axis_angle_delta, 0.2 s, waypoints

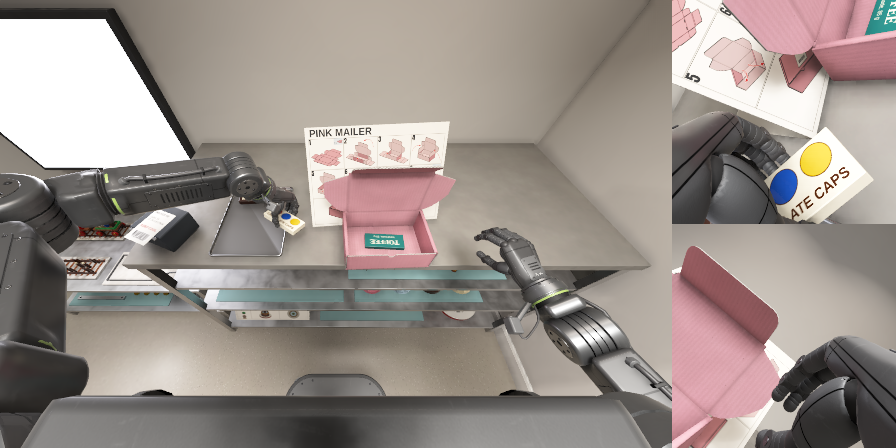R 395 -321 1032, 74 20 -64, 62 17 76, 24, tips 13 21 105, 17 58 105, 3 58 106, -11 58 103, -23 60 92. L 528 141 970, -14 11 -98, -80 58 18, 45, tips 13 -9 105, 18 -67 106, 3 -67 105, -10 -67 102, -23 -63 91. Base. Head 0 52. Camera 128 -1 1451, 62 0 -79, 0 -100 0

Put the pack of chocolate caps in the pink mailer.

right position: 0.0 0.0 0.0; gripper: 2.4; thumb: 0.1 0.1 -0.1; index: 0.0 -0.1 0.0; middle: 0.0 -0.1 -0.1; ring: 0.0 0.0 0.0; little: 0.0 -0.1 0.0
left position: -1.0 -2.5 0.7; rotation: -0.13 -0.39 0.91 11.5; gripper: 3.0; thumb: -0.1 -1.3 -0.2; index: 0.0 0.6 0.0; middle: 0.0 0.5 -0.1; ring: -0.1 0.1 0.0; little: 0.0 0.0 0.0
base: 0.0 0.0 0.0
